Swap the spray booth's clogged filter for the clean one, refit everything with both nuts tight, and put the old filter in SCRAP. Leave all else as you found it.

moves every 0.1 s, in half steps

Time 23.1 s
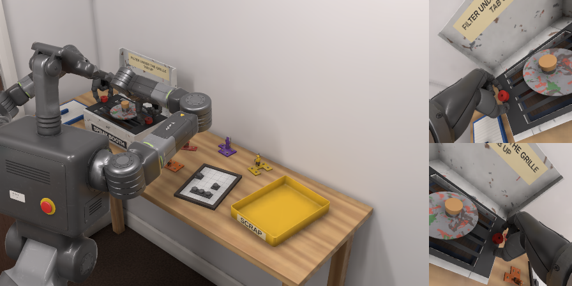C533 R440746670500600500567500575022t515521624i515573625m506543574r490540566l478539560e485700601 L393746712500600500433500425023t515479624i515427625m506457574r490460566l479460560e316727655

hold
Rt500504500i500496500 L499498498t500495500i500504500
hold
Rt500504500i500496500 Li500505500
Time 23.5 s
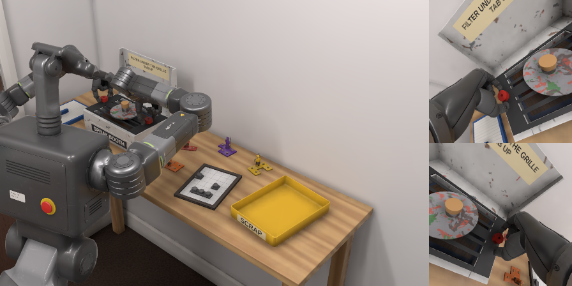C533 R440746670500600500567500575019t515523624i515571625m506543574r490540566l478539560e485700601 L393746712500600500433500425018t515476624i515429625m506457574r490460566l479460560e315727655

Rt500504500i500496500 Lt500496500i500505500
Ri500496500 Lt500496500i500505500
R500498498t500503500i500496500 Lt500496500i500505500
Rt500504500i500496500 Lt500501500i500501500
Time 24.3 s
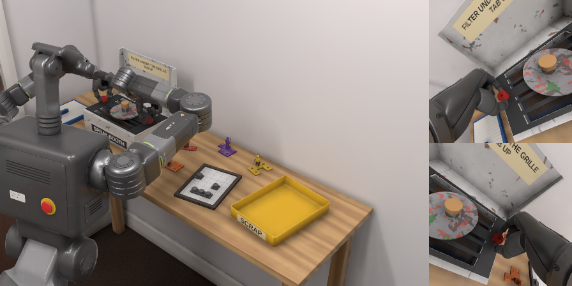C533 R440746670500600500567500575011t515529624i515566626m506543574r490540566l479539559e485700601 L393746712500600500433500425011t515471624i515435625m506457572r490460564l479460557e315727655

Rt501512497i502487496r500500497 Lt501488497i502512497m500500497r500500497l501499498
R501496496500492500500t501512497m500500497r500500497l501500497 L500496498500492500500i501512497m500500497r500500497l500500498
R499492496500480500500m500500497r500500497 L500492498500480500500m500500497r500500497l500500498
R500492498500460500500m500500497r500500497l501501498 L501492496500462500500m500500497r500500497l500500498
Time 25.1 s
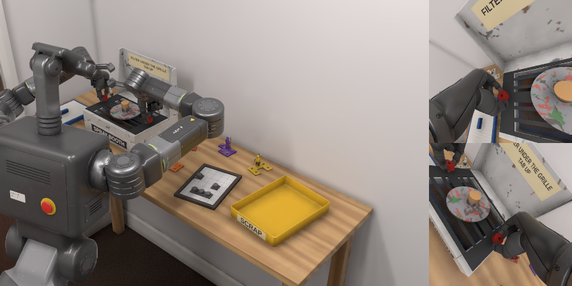C533 R440745670500600500520500598010t516530624i515566625m506543566r490540559l479539553e495702593 L393745711500600500481500402011t515471624i515435625m506456564r490459558l478459552e321726656

R502490499500462502500m500500497l500501498 L502488499500462500500m500499498r499499499l500499499
R501480496500482502500 L500478498500482500500
R501472496t501511497m500501498r499501499l500501499 L499470498
R501470496502504500500 L492470492500502502500m500499500r500499499l500500499
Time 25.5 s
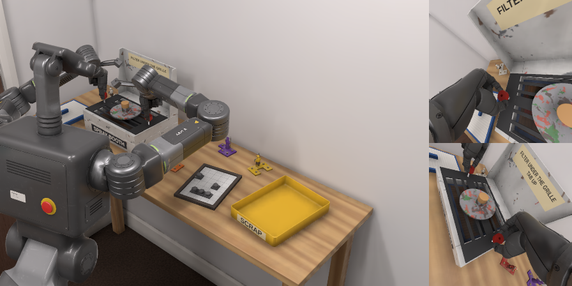C533 R440742670500600500501500600010t514530624i515566625m506544563r490541557l478540551e497701591 L393741712500600501499501400011t515471624i515435625m506455563r490459557l478458552e325724657

R504474493500518500500 L480472482500512502500
R508482485500528500500m500501500r500502499l500501500 L457482466500518500500
R512490476500534500500 L432494450500522500500
R516498469500538500500 L415500437500526500500e392506462
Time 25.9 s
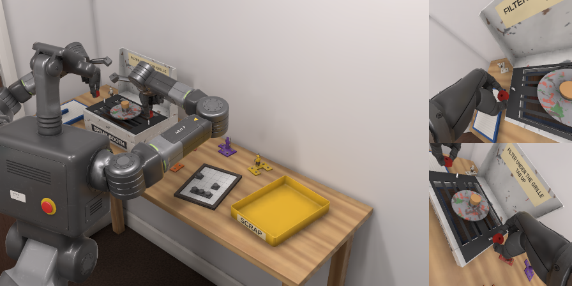C533 R441738668499600500519500598010t515530624i515566625m506545563r490543556l478542551e497698591 L385738705500600501488501401011t515471624i515435625m506455563r490458556l478458551e315724655

R519498468500538498500 L412500432500528500500e383502449
R521500466500538498500e500500498 L412508432498528500500e383496439
R523504465500538500500 L415522435498528500500
R522512464500538500500 L434544450498522500500
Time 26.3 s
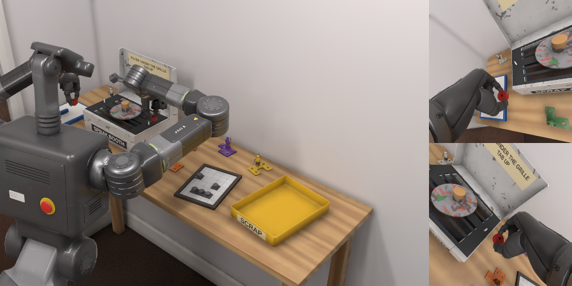C533 R445739661500600501545499589011t515530624i515566625m506545563r490543556l478542551e498698590 L366741692500600501469501405011t515471624i515435625m506455563r490458556l478458551e291724642

R521520466498538500500 L462570470500512500500
R520540472498534500500 L485588486500506502500
R516568479498526500500 L495592495498502501500
R510586486500514500500 L500578498
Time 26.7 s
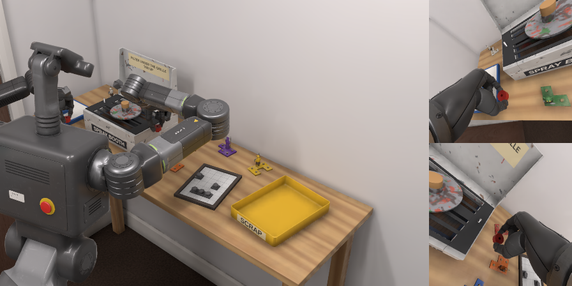C533 R449747655500600500565500576011t515530624i515566625m506545563r490543556l478542551e498701590 L361757688500600500463500407011t515471624i515435625m506455563r490458556l478458551e281726634

R502592490500506500500 L500558498
R501578494 L501536496
R499558498t502511497 L499526496
R500540498 L500516498
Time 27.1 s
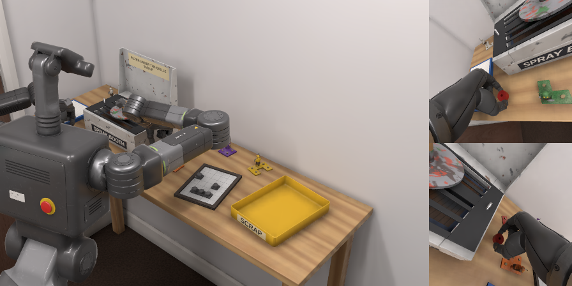C533 R450764655500600500567500574011t515530624i515566625m506545563r490543556l478542551e498710590 L361768688500600500463500407011t515471624i515435625m506455563r490458556l478458551e280728632

R500530498 L500506498
R500518498
hold
L500498498
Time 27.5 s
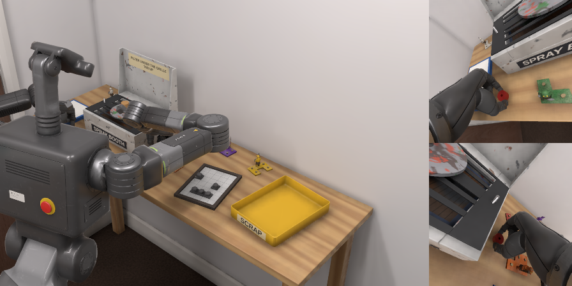C533 R449769655500600500567500574011t515530624i515565625m506545563r490543556l478542551e498712591 L361769688500600500463500407011t515471624i515435625m506455563r490458556l478458551e280728632

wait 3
Rt501509498i501491498 Lt501491498i501509498r500499500
Rt500503499i500497499 Lt500497499i500503499
Rt500499500i500501500 Lt500501500i500499500r500501500
Rt500499500i500501500 Lt500501500i500499500r500501500
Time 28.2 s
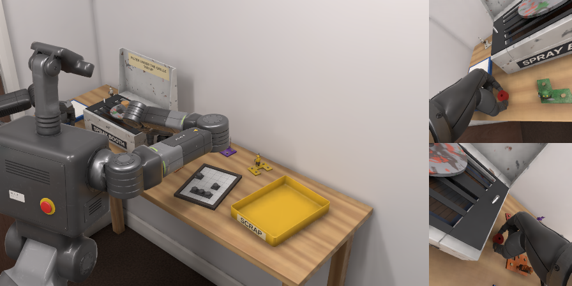C533 R449768655500600500567500574012t515528624i515567625m506545563r490543556l478542551e498712591 L361769688500600500463500407013t515472624i515434625m506455563r490457556l478458551e280728632

Rt500498500i500502500 Lt500502500i500498500
Rt500498500i500502500 Lt500502500i500498500
Rt500494500i500505500m500499502r500499501l500499501 Lt500506500i500494500m500501502r500500501l500501501
Rt500493500i500505500m500499505r500499502l500500503 Lt500506500i500494500m500501505r500502503
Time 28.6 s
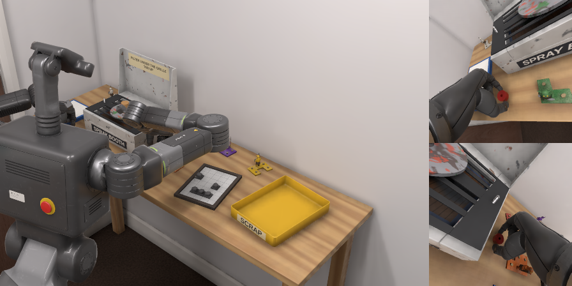C533 R449769655500600500567500574019t515524624i515571625m506544564r490543556l478541552e498712591 L361769688500600500463500407020t515477624i515429625m506455564r490458557l478459551e280728632

Rm500498507r500498506l501498505 Lm500500506r500501506l501502505
Rm500499507r500499504l501499503 Lm500500506r500501504l501501504
R500496498i500501500m500500506r500497504l501498503 L500494498m500500505
R502480499r500498504l501499503 L500478498m500501505r500500502l501501503
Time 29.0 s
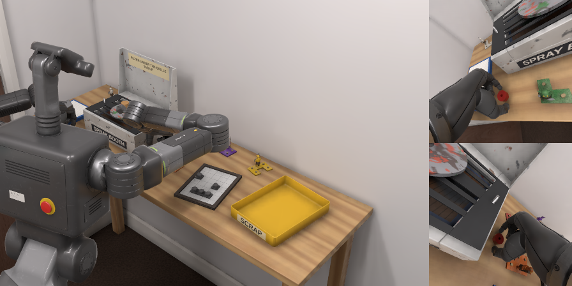C533 R449768655500600500567500574023t515520624i515573625m506543572r490541561l478540556e498712591 L361769688500600500463500407024t515480624i515426625m506456571r490460561l478460555e280728632

R502458499 L500456498
R501436496m500500501l500500502 L500436498r500500502l501501503
R501428496r500501501 L501428496r500500502l500500502
R500436498r500501501l500500501 L501434496r500500502
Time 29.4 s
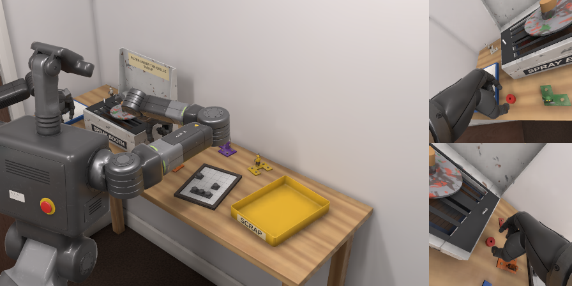C533 R450756655500600500567500574024t515520624i515574625m506543574r490540565l479539559e498706590 L361756688500600500463500407024t515480624i515426625m507457574r490460565l479461559e281726634

R500454498r500501501 L500452498r500500502
R500474498 L502474500
R500488498 L502490499
hold
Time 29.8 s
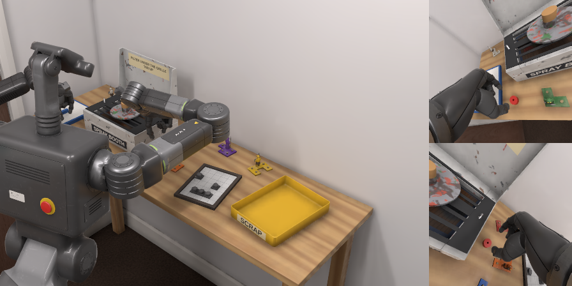C533 R449751655500600500567500574024t515520624i515574625m506543574r490540566l479539559e498703590 L361751688500600500463500407024t515480624i515426625m507457574r490460566l479461559e282725635

R500498498
hold
hold
hold
R502500499
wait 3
Rt500499500i500501500m500500501
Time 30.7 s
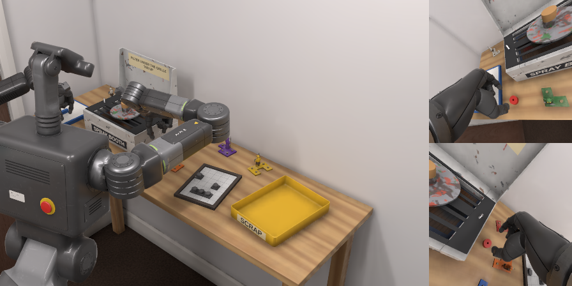C533 R450751655500600500567500574024t515520624i515574625m506543574r490540566l479539560e498703590 L361751688500600500463500407024t515480624i515426625m507457574r490460566l479461559e282725635

Rt500492502i501509502m499501512
Rt500481502i502520502m498513534
Rt500474499i505525499m498542546
Rt500477497i507520497m499554536
